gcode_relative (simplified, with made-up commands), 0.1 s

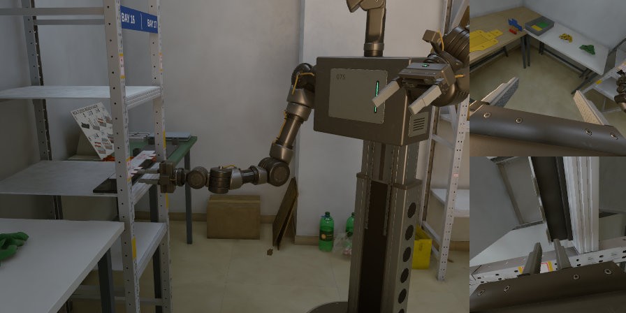R 658 -528 936, 71 -70 0, 0 0 -100, 24. L 467 326 1264, 77 -28 -58, -34 -94 0, 110. Base. Camera 1327 806 1380, -62 -74 -25, -77 64 0

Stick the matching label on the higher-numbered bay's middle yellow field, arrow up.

G4 P0
